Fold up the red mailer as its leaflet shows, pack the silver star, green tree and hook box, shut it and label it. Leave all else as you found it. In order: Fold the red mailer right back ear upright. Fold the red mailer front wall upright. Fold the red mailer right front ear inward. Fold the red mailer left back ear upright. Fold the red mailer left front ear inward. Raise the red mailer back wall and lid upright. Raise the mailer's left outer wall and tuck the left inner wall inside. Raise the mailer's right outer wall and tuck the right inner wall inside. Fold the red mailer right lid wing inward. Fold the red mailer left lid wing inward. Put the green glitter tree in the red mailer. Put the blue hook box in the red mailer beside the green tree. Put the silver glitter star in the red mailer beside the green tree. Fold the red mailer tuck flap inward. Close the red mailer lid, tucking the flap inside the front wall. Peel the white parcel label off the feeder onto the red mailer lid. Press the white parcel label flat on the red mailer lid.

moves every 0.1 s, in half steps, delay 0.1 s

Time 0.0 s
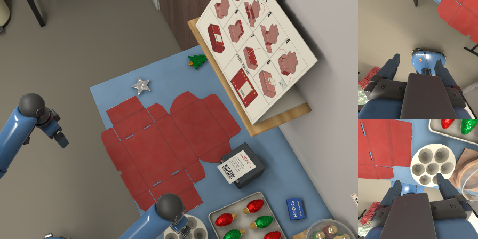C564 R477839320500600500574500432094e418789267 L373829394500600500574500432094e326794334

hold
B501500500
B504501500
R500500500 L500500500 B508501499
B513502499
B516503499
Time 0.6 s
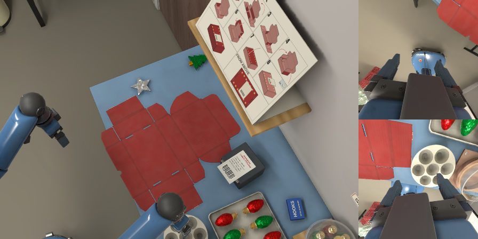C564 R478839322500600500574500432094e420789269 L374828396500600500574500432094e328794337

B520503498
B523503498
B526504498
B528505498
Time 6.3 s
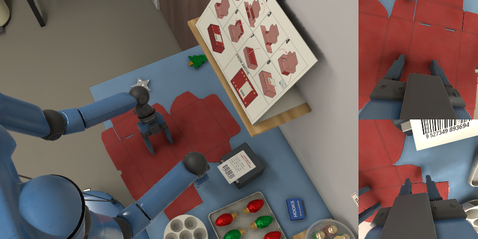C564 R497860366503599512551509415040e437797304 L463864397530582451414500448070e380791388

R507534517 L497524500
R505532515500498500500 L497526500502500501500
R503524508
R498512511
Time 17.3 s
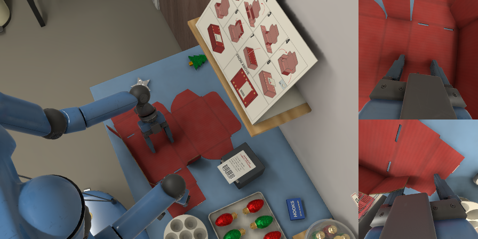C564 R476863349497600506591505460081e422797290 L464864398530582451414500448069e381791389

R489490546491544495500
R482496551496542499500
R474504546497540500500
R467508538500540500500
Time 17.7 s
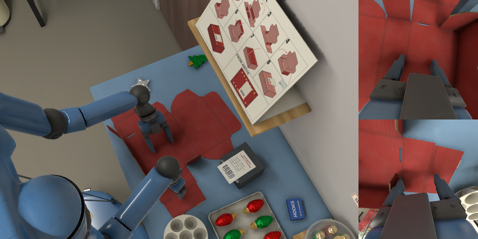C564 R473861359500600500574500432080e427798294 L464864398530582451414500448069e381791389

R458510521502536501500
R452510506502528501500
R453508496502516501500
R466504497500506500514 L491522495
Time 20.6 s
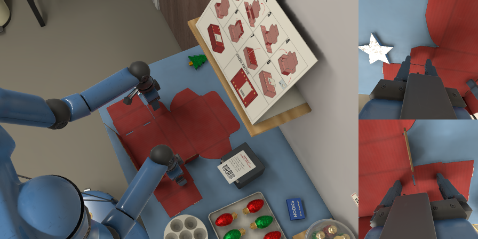C564 R477865373515598510554500416094e429798298 L454860441512599498553492416039e385787396

L500534513
L505524504
L509512492
L513508485
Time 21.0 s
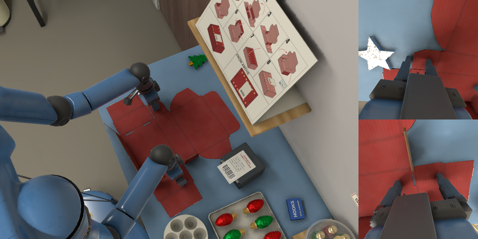C564 R477865373515598510554500416094e429798299 L454865443512599498552492415040e386786398

L513502485496502499500
L509494492493502496500
L507486492491500495500
L508478491490500494500
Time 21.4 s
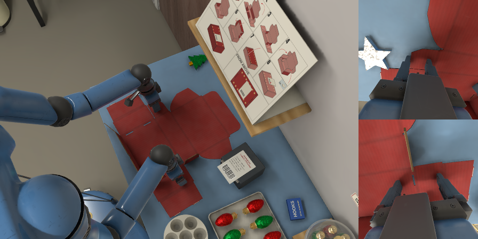C564 R477865373515598509554500416094e429798298 L455864442513599496552490415040e386787397

L508470488484500491500
L512466484481500489500
L517460475478500489500
L523456464476500488500
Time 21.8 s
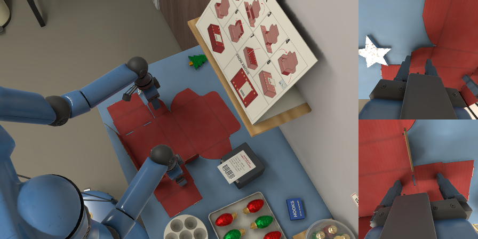C564 R477865373515598510554500416094e429798298 L456857440519597487551479416040e384787398

L529464454475500486500
L533474447473500485500
L537488442472500484500
R498522499 L537504442468500482500
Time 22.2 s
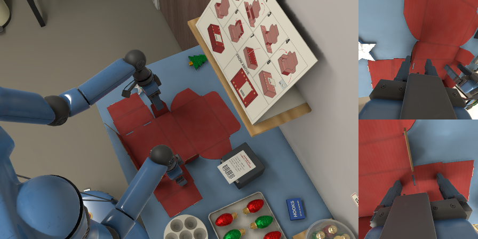C564 R477865373515598510553500415094e429798298 L461847431528591471547460422039e384787398

L534522445469500481500
L531538452473500485500
L531542464484500491500
L529542475494500495500
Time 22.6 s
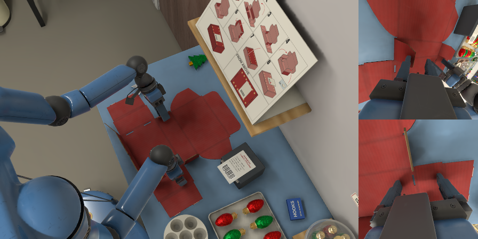C564 R477865373515598510553500415094e429798298 L468851420538580453542440432039e386786399

L520544480
L510534488501500498500
L494500498514506499500
L479462506527514499500
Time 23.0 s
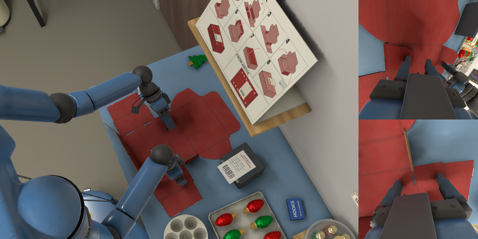C564 R477865373515598510553500415094e429798298 L471858416539580453540440431039e387786398

L464448508533518499540
L447454509533524502500
L431466512533530508500
L417480516532534509500
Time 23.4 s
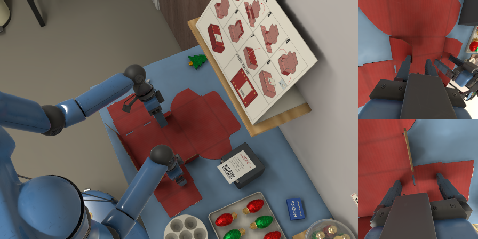C564 R477865373515598510553500415094e429798299 L461848418532589469527460413043e376792389

L409490514529536512500
L406494514529536512500
L406494514529536512500
L406492514528534514500
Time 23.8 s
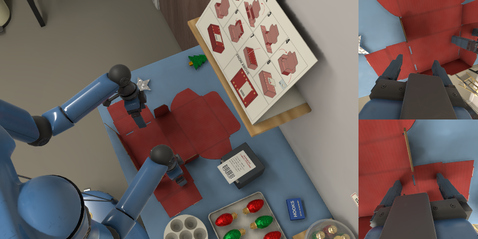C564 R477865373515598510553500415094e429798298 L441845420519597484504483402079e365796381

L424492514524528512500
L462498510
L493502505503504503500
hold
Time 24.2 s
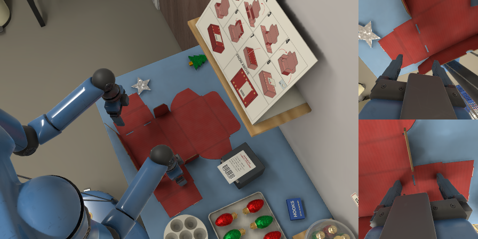C564 R477865373515598510553500415094e429798298 L428844422512599495489496401079e359797377

hold
L502500501
L497502500
L466504500496506502500
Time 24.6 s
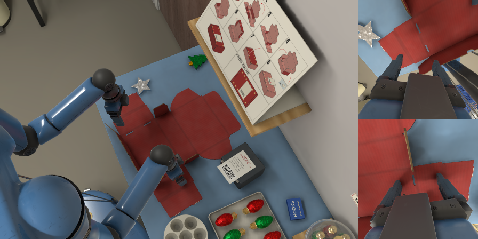C564 R477865373515598510553500415094e429798298 L428844422512599495489497401079e359797377

L430508498495512503500
L417510495495514503500
L419514496495514503500
L444530504495512503500
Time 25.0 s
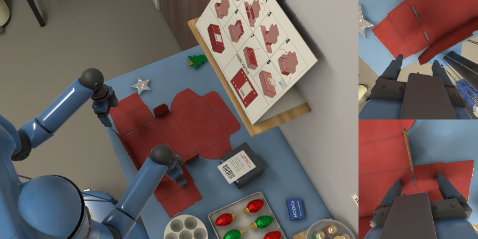C564 R477865373515598510553500415094e429798298 L412845421509599491480493402079e350798370

L475550513497508503500
L501564520
L520570525
L533556526
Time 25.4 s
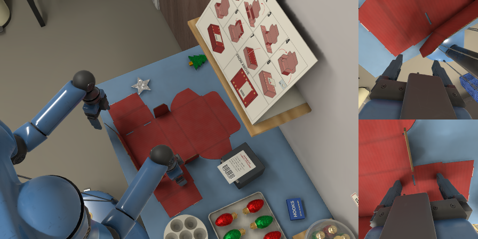C564 R477865373515598510553500415094e429798298 L408857424507599488475491404079e352798372

L540536527
L549522529
L553508530502496501500
L550498525505482507500
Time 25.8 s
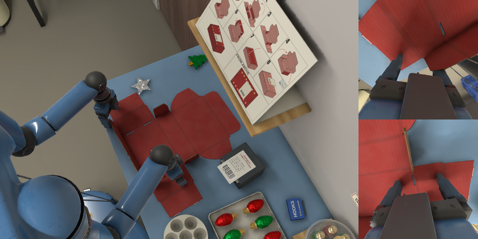C564 R477865373515598510553500416094e429798298 L417864430507599488476491403079e359797380

L544494514509464511500
L539490497512456510500
L536488483512454508500
L538490472508456507500
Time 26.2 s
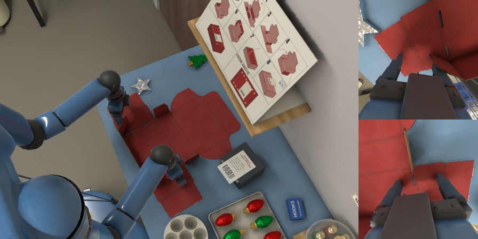C564 R477865373515598510553500415094e429798298 L426862430502600497503497400079e364796381

L537494463505458504500
L533502459502458501500
L521510455499460502500
L501512453499466502500
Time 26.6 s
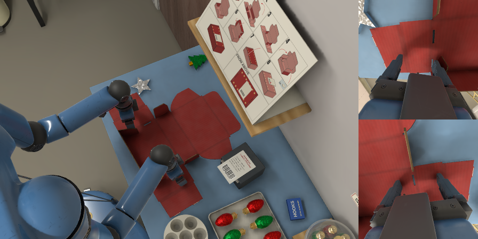C564 R477865373515598510553500415094e429798298 L433861422500600501535501406079e365796379

L484510454498472499500
L477510459498482499500
L482506471500492500500
L522492506501498498500
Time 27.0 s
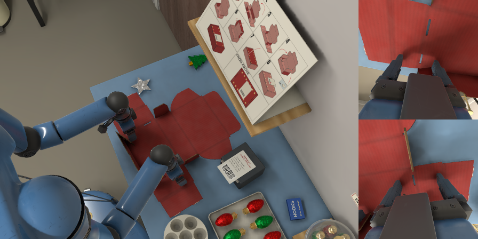C564 R477865373515598510553500415094e429798298 L429863412500600501551500414079e358797375

L567476539501500496471
L586462553501500496500
L586456551502500494460
L585452545504500493460
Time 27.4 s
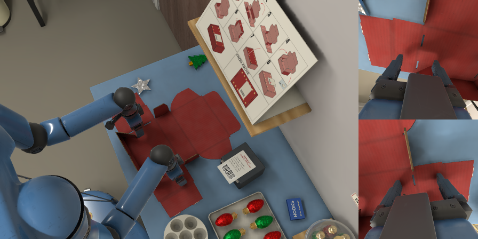C564 R477865373515598510553500416094e429798298 L442857420503600502552500414074e372795382

L585452542505500494460
L590466546505500494460
L593484551504500493461
L596494554502500494500
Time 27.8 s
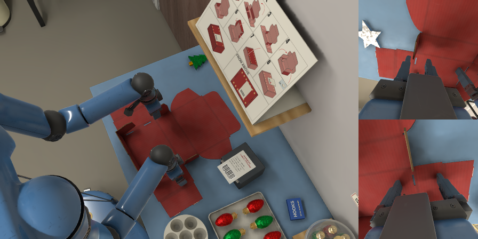C564 R477865373515598510553500416094e429798298 L462848429508599506552500414039e388787391

L592496553502500494500
L558498534
L521500513
hold
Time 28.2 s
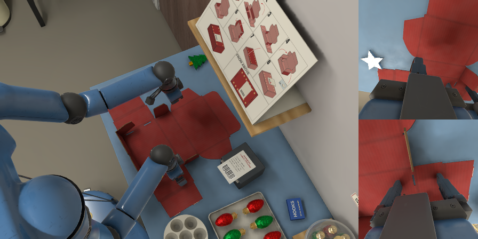C564 R477865373515598509553500416094e429798298 L477847438511599507552500414000e400779397

hold
hold
hold
L503506503
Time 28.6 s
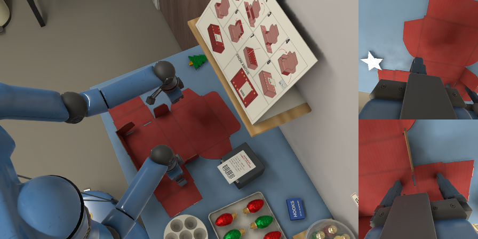C564 R477865373515598510554500416094e429798298 L477847438512599507552500414000e400779397

L505506504
L505504504
hold
hold
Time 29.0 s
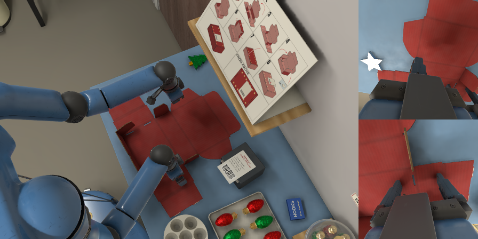C564 R477865373515598510554500416094e429798298 L477847438512599507552500414000e401779397

R498522499501500498500 L489538509
R498520499502500494500 L478566513500502500500
R498520499504500493500 L473548503
R498520499504500493500 L474512491
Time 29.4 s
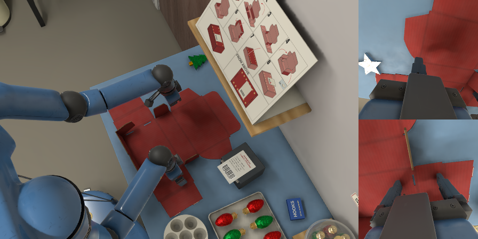C564 R477865373519598512553500416094e428798297 L473856439512599507551500414000e398780397

R498520499504502493500 L472490484
R498520499505502491500 L469484481500500500500
R500520497504504493500 L464488477501500498500
R501522496504506493500 L463488476503500497500
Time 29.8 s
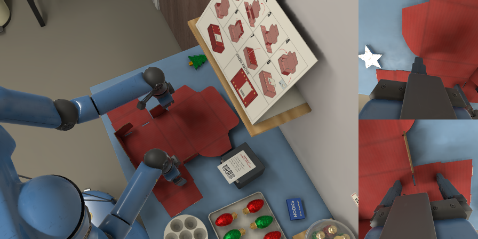C564 R477865373524596516554500416094e427798293 L467852435514599509551500414000e389787392

R501522496504506493500 L461492474505500494500
R501522496504506493500 L463496473506500490500
R501522496504506493500 L463502473505500488500
R501522496504506493500 L464504474506500490500
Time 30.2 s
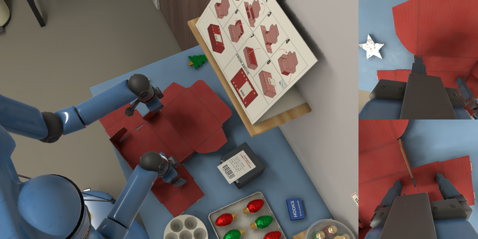C564 R477864373530593520554500416094e425798290 L459850430523596514551500414000e375793384

R501522496504508493500 L464510474506500490500
R500516497504508493460 L466514476505500491500
R493494496505508491460 L464522477504500493500
R481470494506506490460 L472520481502500494500
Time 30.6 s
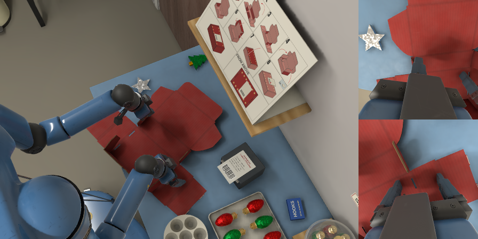C564 R476864372536591522552500415093e424797287 L451852425530593519551501414000e363797377

R458466487510504482500 L487508491501500496500
R443482477514500478462
R463500484513500479500
R494512498509500487500
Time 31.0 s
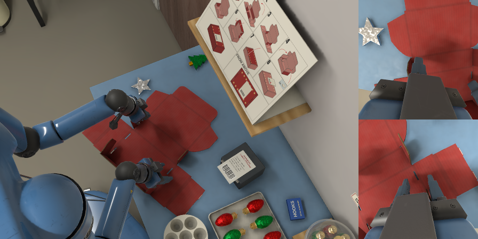C564 R467859369549582529551500414041e424795275 L449852424532593520551500414000e360797376

R516516509505500494500
R527516515501500498471
R525512517
R519510511
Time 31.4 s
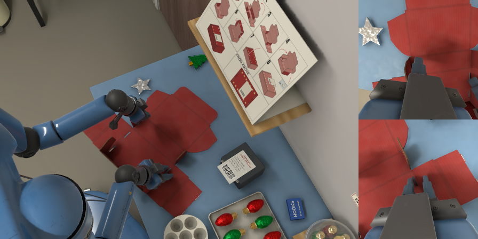C564 R472862372552580531551500414012e424796278 L450853424532593519551500414000e360797376

R512506508
R507504504
R503506500
R498510499500500500495
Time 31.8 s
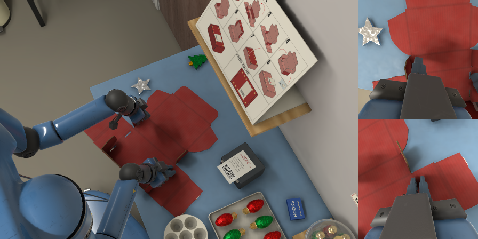C564 R473863373552580531551500414012e424796280 L449853424532593520551500414000e360797376

R496514499
R494518498
R495520496
hold
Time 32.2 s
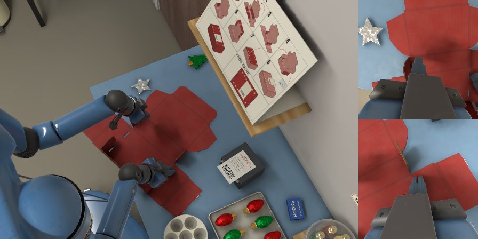C564 R473863373552579531551500414004e424796280 L449853424532593520551500414000e360797376

hold
R498520496499500502500
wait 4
L500498500
hold
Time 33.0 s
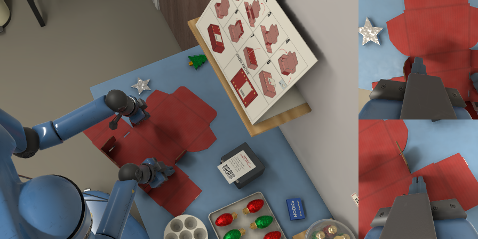C564 R473863373552579531551500414004e424796280 L449852424532593520551500414000e360797376

hold
hold
R497498497499500502517 L490478499499488504536
R496478502497498503540 L479456497498474506500
R494466510497488503540 L469464499492472503500
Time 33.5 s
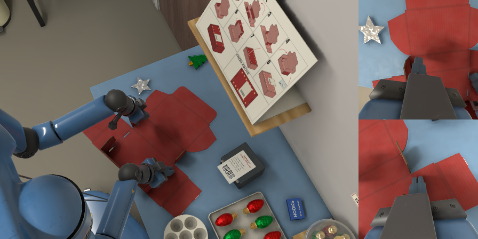C564 R472863373551580531552500414003e424796279 L448849424529593521556501417000e359797375

R485472514495480506540 L462482507486474498500
R479486519491472511539 L460496513484478494500
R475494523488464514500 L463508513484482494500
R475498523487462512500 L479530506487488497500
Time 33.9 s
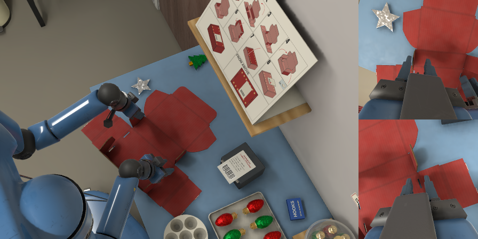C564 R469858377540585534566499425047e423797281 L439846425528595516571492430036e355798374

R475498523487462512530 L497546500494494500464
R476500522488462511500 L503538497
R477500520489460509500 L504520498499500502500
R476502519489460506500 L501512498
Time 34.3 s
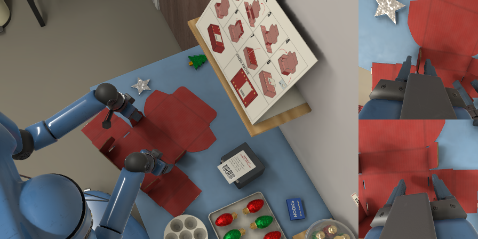C564 R463857382522591535585499448080e424797286 L438853425527595513574488433027e355798374

R474504517490460505500 L500510500
R474504517492458503500 L498512499
R477502517492458503500 L501516498500502500500
R479504519490460505500 L507520504499504502500
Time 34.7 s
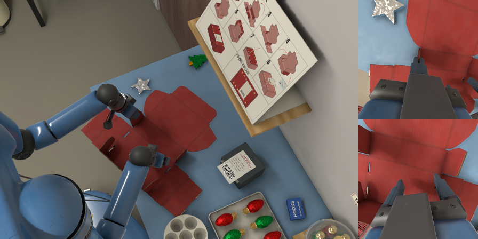C564 R458858386508594533597500478080e426797292 L439854425528595513573488433002e356797374

R480504520493460505500 L518520510499506502500
R480506523495460503500 L531520519500512500500
R479506530497460503500 L542520528502516501500
R480510538500460503500 L548520533502516501500
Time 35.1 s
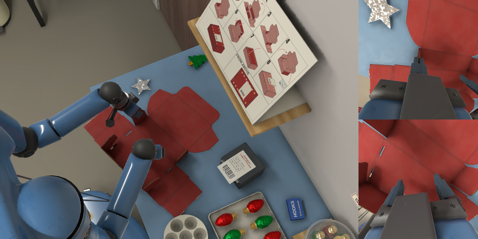C564 R452859390496595529600502509080e429798299 L444854428529595511568487428002e362797379

R480510544504460501500 L548520533502516501500
R479510548507462501500 L543520530502514501500
R479510548509462502500 L536520523500512500500
R479510548509462502500 L525520517500510500500
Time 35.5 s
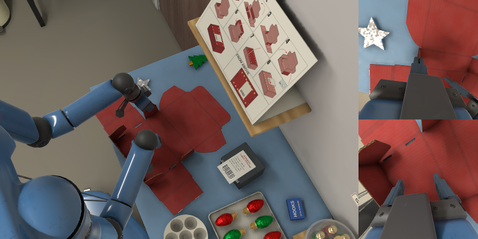C564 R447861399486594530592502538080e432797307 L454854434530595507560488421002e372794386

R480508544507464501500 L516520512502506501500
R489506528504478501500 L509520505
L502520501502502501500
R502500501500500500500
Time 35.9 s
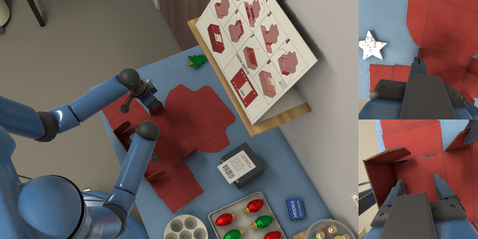C564 R444862406478593531582500557080e433796313 L457854436530595506557487419002e375793388

hold
R502504501 L498520499502500501514
R503514500 L498518499
R503520500 L497514500
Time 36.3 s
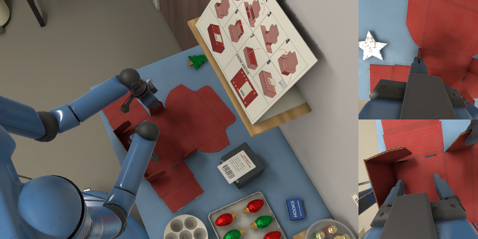C564 R444863406479593531582500557080e433796313 L457854436530595506557488419002e375793388

R502520501 L497510500
R502520501500498500500 L502506501500500503500
R502528501 L521510513501500511500
R501532498 L546516529501502520500
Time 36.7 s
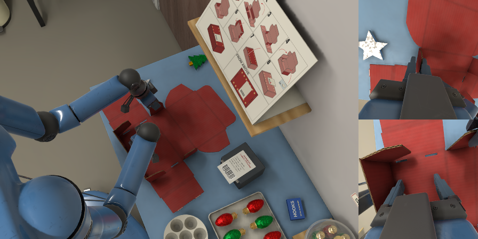C564 R444864407478592532582500557080e434795314 L459854437526596507557490419016e378792389

R500534497 L560520541503502524500
L558514540503500524484
L534508522501500514500
L508502507
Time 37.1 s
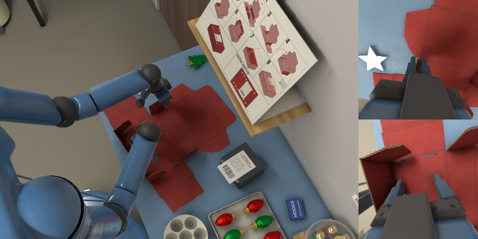C564 R444864407478592531582500557080e433795314 L469857444512599508557500418015e396781399

hold
hold
hold
hold
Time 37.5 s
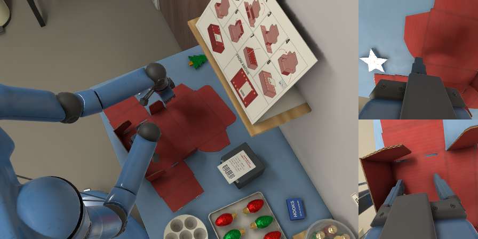C564 R444864407478592531582500557080e434795314 L468857443512599508557500418000e396781398

hold
hold
hold
hold
L503506505
